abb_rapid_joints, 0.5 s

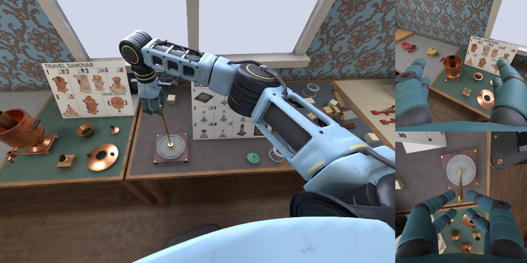R joints 84 3 -79 55 78 -96 -106, 559 -3 296, 0 0 -100, -92 39 0, 16, tips 18 -16 131, 19 16 131, -19 15 131, -19 -16 131. L joints -9 52 51 127 56 -74 102, 470 501 508, 91 16 -38, 17 -98 0, 112, tips 19 66 131, 19 -66 131, -19 -66 131, -19 66 131. Torso joints 788. Base. Head -18 54. Camera 123 -20 719, 56 -18 -81, -31 -95 0
T_ROB_R: MoveAbsJ [84.0,2.9,-78.6,55.1,78.4,-95.6,-106.0], vmax, fine, tool0;
T_ROB_R: g_MoveTo 16.2;
T_ROB_R: Set_thumb [18.1,-16.5,130.7];
T_ROB_R: Set_index [18.6,15.9,131.0];
T_ROB_R: Set_middle [-18.6,15.4,131.2];
T_ROB_R: Set_ring [-18.6,-16.0,131.1];
T_ROB_L: MoveAbsJ [-9.4,52.0,51.1,127.1,55.9,-73.9,102.1], vmax, fine, tool0;
T_ROB_L: g_MoveTo 111.7;
T_ROB_L: Set_thumb [18.6,66.1,131.1];
T_ROB_L: Set_index [18.6,-66.0,131.1];
T_ROB_L: Set_middle [-18.6,-66.0,131.1];
T_ROB_L: Set_ring [-18.6,66.1,131.0];
Set_torso [788.2];
Set_base [0.0,0.0,0.0];
Set_head [-18.0,54.0];

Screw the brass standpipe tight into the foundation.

T_ROB_R: MoveAbsJ [84.0,7.6,-80.4,64.7,80.5,-95.1,-164.2], vmax, fine, tool0;
T_ROB_R: g_MoveTo 16.5;
T_ROB_R: Set_thumb [18.1,-17.2,130.8];
T_ROB_R: Set_index [18.6,16.0,130.9];
T_ROB_R: Set_middle [-18.6,15.7,131.3];
T_ROB_R: Set_ring [-18.6,-15.6,131.3];
T_ROB_L: MoveAbsJ [-9.5,51.7,51.1,127.1,55.8,-73.7,102.0], vmax, fine, tool0;
T_ROB_L: Set_index [18.6,-66.2,131.0];
T_ROB_L: Set_middle [-18.6,-66.2,131.0];
T_ROB_L: Set_ring [-18.6,66.2,131.0];
Set_torso [790.2];
Set_head [-18.1,53.9];
